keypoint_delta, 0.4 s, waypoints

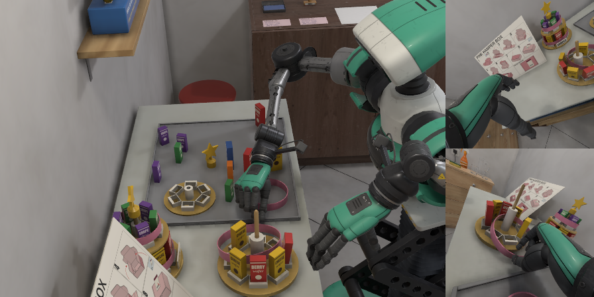R 36 964 1081, 0 89 -46, -51 -39 -76, 5, tips 15 32 125, 16 61 125, 6 44 74, -10 40 66, -21 39 60. L 178 749 740, 0 100 0, 99 0 14, 96, tips 15 12 123, 21 -106 124, 4 -106 125, -13 -107 122, -28 -104 102. Base. Camera 1009, -3 57 82, 100 6 0

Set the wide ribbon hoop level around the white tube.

R503520494497499497501502503t500500500i499500500m499500500r500500500l501500499 L500500500 B500500500
